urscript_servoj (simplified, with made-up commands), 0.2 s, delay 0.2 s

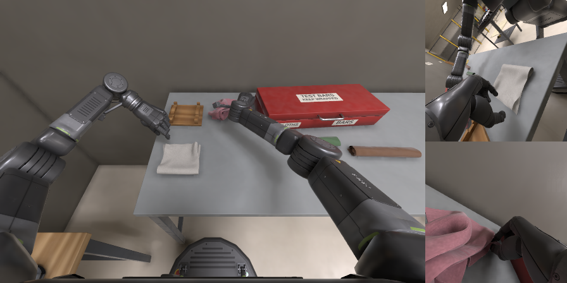R joints 66 10 -73 48 -5 -58 83, 746 -156 882, 46 -22 -86, 81 -29 50, 0, tips 15 41 124, 18 54 125, 6 44 64, -10 42 57, -21 40 52. L joints 66 38 -56 68 111 -93 -97, 503 198 935, 8 -20 -98, 50 86 -14, 24, tips 15 -20 124, 15 -74 126, 7 -43 74, -10 -40 66, -21 -39 59. Torso joints 311. Base. Head 0 49. Camera 86 1 1398, 64 0 -77, 0 -100 0
right: servoj([1.1480, 0.1706, -1.2788, 0.8337, -0.0915, -1.0066, 1.4539])
right: rq_move(255)
right: set_thumb([0.015, 0.041, 0.124])
right: set_index([0.018, 0.054, 0.125])
right: set_middle([0.006, 0.044, 0.064])
right: set_ring([-0.010, 0.042, 0.057])
right: set_little([-0.021, 0.040, 0.052])
left: servoj([1.1462, 0.6702, -0.9766, 1.1841, 1.9310, -1.6278, -1.6892])
left: rq_move(192)
left: set_thumb([0.015, -0.020, 0.124])
left: set_index([0.015, -0.074, 0.126])
left: set_middle([0.007, -0.043, 0.074])
left: set_ring([-0.010, -0.040, 0.066])
left: set_little([-0.021, -0.039, 0.059])
set_torso([0.311])
set_base([0.000, 0.000, 0.0000])
set_head([0.0002, 0.8489])

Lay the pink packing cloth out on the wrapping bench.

right: servoj([1.1753, 0.2106, -1.3085, 0.9477, -0.0716, -1.0875, 1.4562])
right: set_thumb([0.017, 0.057, 0.118])
right: set_index([0.019, 0.039, 0.119])
right: set_middle([0.006, 0.044, 0.063])
right: set_ring([-0.011, 0.043, 0.056])
right: set_little([-0.022, 0.042, 0.051])
left: rq_move(191)
left: set_middle([0.007, -0.044, 0.074])
left: set_ring([-0.010, -0.041, 0.066])
left: set_little([-0.021, -0.039, 0.058])
